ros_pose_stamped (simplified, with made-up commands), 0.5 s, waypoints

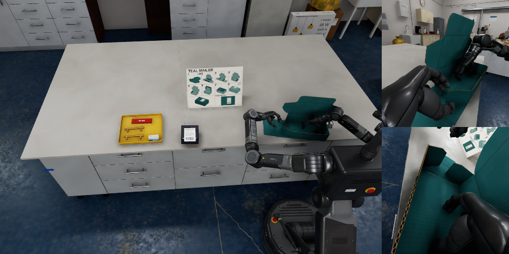R 501 -17 17, 1 0 -100, 47 88 1, 66, tips 15 5 124, 24 87 125, 7 85 125, -10 40 66, -21 39 59. L 479 244 112, -30 -67 -68, -72 63 -30, 33, tips 15 -23 124, 24 -71 126, 6 -71 125, -10 -40 66, -21 -39 59. Base. Camera -690 865 1466, 65 -2 -76, -3 -100 0
right_pose: {position: {x: 0.5007, y: -0.0167, z: 0.0168}, orientation: {x: 0.244, y: 0.970, z: 0.003, w: 0.002}}
right_gripper: {position: 0.0663}
right_thumb: {thumb_x: 0.0146, thumb_y: 0.0050, thumb_z: 0.1241}
right_index: {index_x: 0.0238, index_y: 0.0873, index_z: 0.1254}
right_middle: {middle_x: 0.0067, middle_y: 0.0854, middle_z: 0.1248}
right_ring: {ring_x: -0.0100, ring_y: 0.0399, ring_z: 0.0660}
right_little: {little_x: -0.0211, little_y: 0.0389, little_z: 0.0594}
left_pose: {position: {x: 0.4788, y: 0.2438, z: 0.1119}, orientation: {x: 0.325, y: -0.856, z: 0.284, w: 0.284}}
left_gripper: {position: 0.0326}
left_thumb: {thumb_x: 0.0149, thumb_y: -0.0231, thumb_z: 0.1242}
left_index: {index_x: 0.0236, index_y: -0.0708, index_z: 0.1256}
left_middle: {middle_x: 0.0062, middle_y: -0.0707, middle_z: 0.1251}
left_ring: {ring_x: -0.0098, ring_y: -0.0402, ring_z: 0.0662}
left_little: {little_x: -0.0209, little_y: -0.0388, little_z: 0.0593}
base: {forward: 0.0000, left: 0.0000, turn_left: 0.000}

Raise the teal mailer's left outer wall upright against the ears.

right_pose: {position: {x: 0.4981, y: -0.0182, z: -0.0006}, orientation: {x: 0.243, y: 0.970, z: 0.000, w: -0.003}}
right_gripper: {position: 0.0653}
right_thumb: {thumb_x: 0.0168, thumb_y: 0.0110, thumb_z: 0.1250}
right_index: {index_x: 0.0243, index_y: 0.0880, index_z: 0.1254}
right_middle: {middle_x: 0.0053, middle_y: 0.0942, middle_z: 0.1268}
right_ring: {ring_x: -0.0100, ring_y: 0.0399, ring_z: 0.0657}
right_little: {little_x: -0.0216, little_y: 0.0388, little_z: 0.0595}
left_pose: {position: {x: 0.4624, y: 0.2609, z: 0.1001}, orientation: {x: 0.200, y: -0.934, z: 0.245, w: 0.165}}
left_gripper: {position: 0.0338}
left_thumb: {thumb_x: 0.0149, thumb_y: -0.0225, thumb_z: 0.1242}
left_index: {index_x: 0.0237, index_y: -0.0704, index_z: 0.1252}
left_middle: {middle_x: 0.0062, middle_y: -0.0711, middle_z: 0.1252}
left_ring: {ring_x: -0.0099, ring_y: -0.0402, ring_z: 0.0657}
left_little: {little_x: -0.0214, little_y: -0.0388, little_z: 0.0593}
